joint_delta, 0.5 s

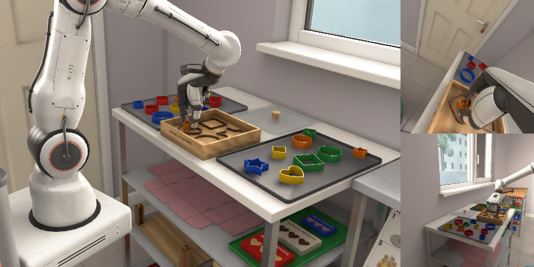R joints 19 7 112 19 80 -128, 521 -11 903, -2 3 -100, 38 93 2, 13, tips 21 43 176, 21 93 178, 10 63 91, -15 59 82, -31 59 74. Torso joints 384. Base. Camera -435 -804 1391, 72 57 -39, 63 -78 3

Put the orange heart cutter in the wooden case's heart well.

R498501504503489501497t500501500i500499500m500500500r500500500l501500500 B500500500
